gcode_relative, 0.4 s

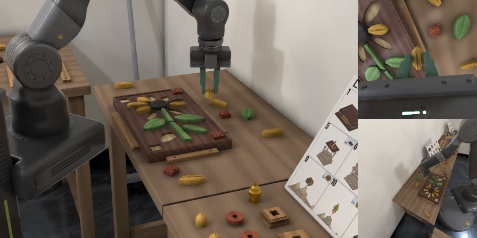R 420 -308 103, 0 0 -100, 51 -86 0, 24. Camera -822 -928 679, 78 45 -44, 50 -86 0

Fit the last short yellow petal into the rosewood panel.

G91 G1 X16.5 Y105.5 Z-2.7 A-0.2 B0.1 C-12.0 S18.0
